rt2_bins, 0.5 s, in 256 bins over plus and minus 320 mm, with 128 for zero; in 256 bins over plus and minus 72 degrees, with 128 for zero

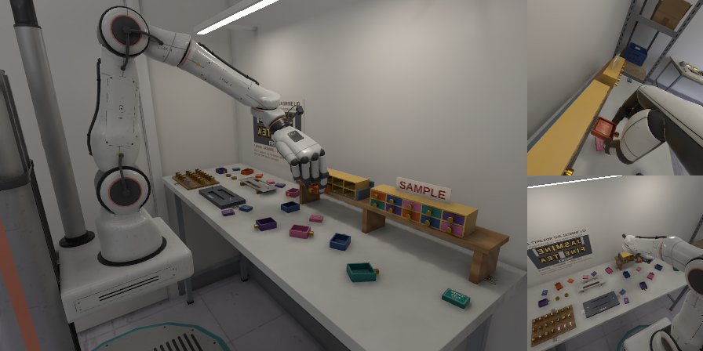R 564 -160 117, 24 -2 -97, -5 -100 0, 19, tips 22 39 176, 22 95 178, 9 63 89, -14 60 80, -31 59 72. Base. Camera -42 -792 405, 53 80 -28, 82 -57 -4

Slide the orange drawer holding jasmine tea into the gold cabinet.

0 137 128 128 129 127 129 249 128 128 128 128 128 128 128 128 128 128 128 128 128 128 128 128 128 128
